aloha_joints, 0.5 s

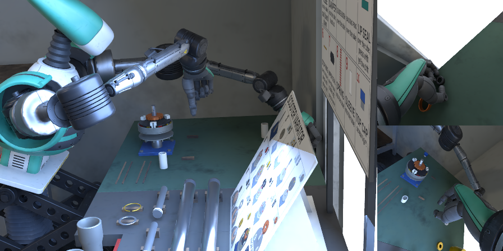R joints 133 48 -94 104 128 -68 -35, 494 -58 173, 1 -1 -100, 1 100 -1, 8, tips 15 30 124, 15 63 126, 7 44 74, -10 40 66, -22 39 60. L joints 112 15 -105 47 96 -43 21, 783 60 -3, -2 -13 -99, -97 26 -1, 19, tips 17 -23 106, 17 -71 108, 6 -44 74, -10 -40 66, -22 -39 60. Torso joints 94. Base. Camera 623 -1530 626, -9 94 -32, 99 7 -7
[1.961, 0.262, -1.825, 0.822, 1.669, -0.756, 0.369, 0.20, 0.017, -0.023, 0.106, 0.017, -0.071, 0.108, 0.006, -0.044, 0.074, -0.010, -0.040, 0.066, -0.022, -0.039, 0.060, 2.315, 0.835, -1.636, 1.819, 2.232, -1.183, -0.609, 0.08, 0.015, 0.030, 0.124, 0.015, 0.063, 0.126, 0.007, 0.044, 0.074, -0.010, 0.040, 0.066, -0.022, 0.039, 0.060, 0.094, 0.000, 0.000, 0.000]

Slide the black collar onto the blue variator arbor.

[1.960, 0.263, -1.826, 0.824, 1.668, -0.755, 0.371, 0.12, 0.018, -0.028, 0.106, 0.018, -0.066, 0.108, 0.006, -0.044, 0.075, -0.010, -0.040, 0.066, -0.021, -0.039, 0.060, 2.314, 0.835, -1.636, 1.819, 2.232, -1.183, -0.610, 0.08, 0.016, 0.030, 0.124, 0.015, 0.063, 0.126, 0.006, 0.044, 0.074, -0.010, 0.040, 0.066, -0.021, 0.039, 0.060, 0.094, 0.000, 0.000, 0.000]
